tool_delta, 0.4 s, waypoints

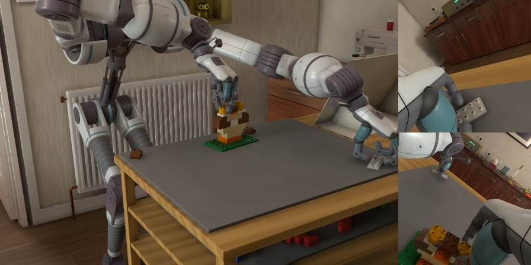R 69 405 1463, 0 100 -1, 60 -1 -80, 13, tips 21 34 153, 23 80 155, 9 55 79. L 504 535 1279, 0 100 0, -86 0 52, 21, tips 24 -29 133, 25 -87 135, 9 -54 93. Base. Camera 546, -1 32 95, 100 2 0

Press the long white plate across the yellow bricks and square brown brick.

R500500499500500500502t500499500i500501500m500500500 L500500501500500500486t500489500i501508500m500500500
